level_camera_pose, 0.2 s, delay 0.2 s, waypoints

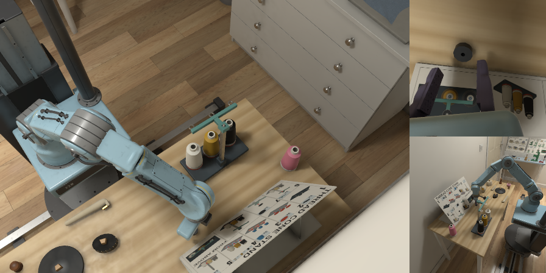R -32 1171 327, -1 100 0, 52 0 85, 50. Base. Camera 1228, -1 88 47, 100 1 0
R492793332499600500552500585050 B500500500

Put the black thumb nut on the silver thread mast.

R492793331500600500552500585050
